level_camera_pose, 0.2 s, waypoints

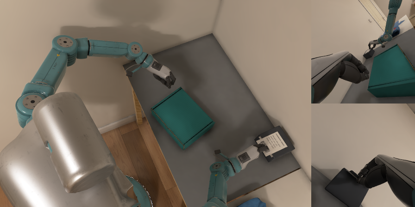R 460 1172 349, 81 47 36, 43 -88 19, 0, tips 16 39 124, 21 52 126, 4 53 125. L 59 1103 623, 38 91 -18, -82 42 38, 0, tips 15 -41 124, 21 -51 125, 4 -49 125. Base. Camera 1254, 0 90 43, 100 0 0
R615793337581547536543412519000t500500500i500500500m500500500 L515776406538591482418542538000t500500500i500500500m500500500 B500500500

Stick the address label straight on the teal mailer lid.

R615793337580547536543412519000t501510497i499492497m500498499 Lt501497499i499503499
